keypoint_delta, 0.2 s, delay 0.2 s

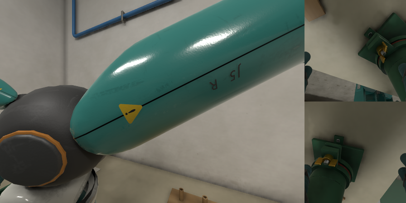R -124 246 131, -24 95 18, -19 14 -97, 126, tips 0 -76 146, 12 74 146, -12 74 146. L -314 237 244, 16 95 -26, 98 -12 14, 126, tips 0 75 145, 12 -74 146, -12 -74 147. Base. Head 25 0. Camera 355, 0 0 100, 100 0 0

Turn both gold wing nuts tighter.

R509503506454500487527500482t500500500i500500500m500500500 L501507498i500500500m500500500 E500500
